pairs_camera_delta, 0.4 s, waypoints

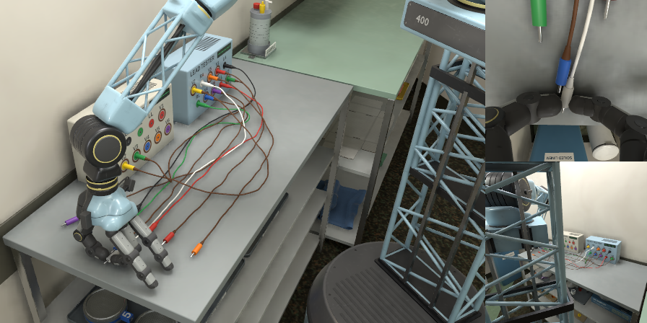R -278 209 1055, -4 89 45, 92 21 -34, 7, tips 0 -17 156, 30 121 160, 0 13 159, -30 122 160. Base. Camera 790, 4 -82 -57

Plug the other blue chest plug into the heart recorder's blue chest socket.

position x=+1 y=+2 z=+2 rotation rx=-0.1 ry=+0.2 rz=-0.2 grip=-7 thumb thumb_x=+0 thumb_y=+0 thumb_z=+0 index index_x=+0 index_y=-9 index_z=+7 middle middle_x=+0 middle_y=-4 middle_z=-2 ring ring_x=+0 ring_y=-7 ring_z=+6 | base forward=+0 left=+0 turn_left=+0.0
